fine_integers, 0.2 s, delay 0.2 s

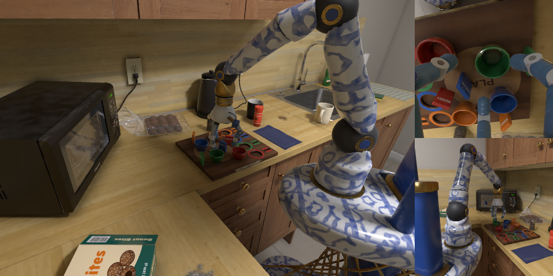R 446 -91 100, -1 0 -100, 100 7 -1, 69, tips 0 -43 146, 37 21 146, -37 21 146. Base. Camera 364 668 543, 15 -86 -49, -98 -20 4
44612,-9096,9971,-21365,-22913,163,6909,0,-4294,14636,3657,2131,14648,-3661,2132,14648,0,0,0

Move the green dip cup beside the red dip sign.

46235,-9104,8180,-21345,-23092,41,6845,0,-4192,14641,3727,2141,14697,-3573,2084,14676,26,-4,1
